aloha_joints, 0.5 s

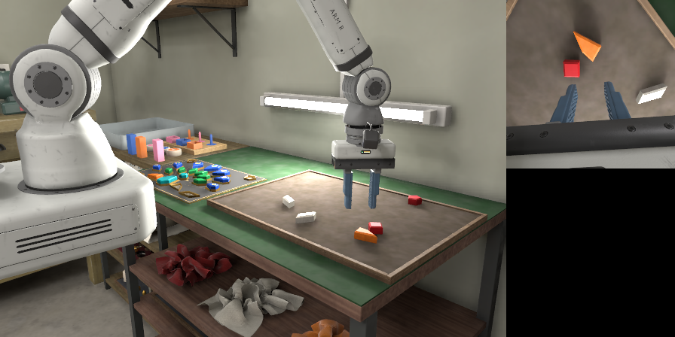R joints 23 43 106 1 31 -78, 542 -202 66, 0 1 -100, -82 58 0, 36. Torso joints 508. Base. Camera -53 -733 355, 53 81 -27, 83 -55 -3
[0.399, 0.745, 1.852, 0.015, 0.547, -1.368, 0.33, 0.508, 0.000, 0.000, 0.000]

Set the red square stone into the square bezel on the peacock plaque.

[0.446, 0.803, 1.770, 0.010, 0.570, -1.298, 0.33, 0.508, 0.000, 0.000, 0.000]
